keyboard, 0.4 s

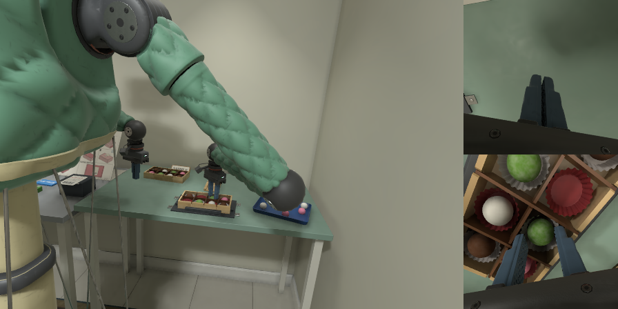R -44 493 1095, 0 100 0, -66 0 75, 33. L -396 419 1065, 0 100 0, -90 0 44, 2. Base. Camera 541, 2 26 97, 100 -9 0

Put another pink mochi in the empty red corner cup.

R> d59 r25 s13 z5 L> z4
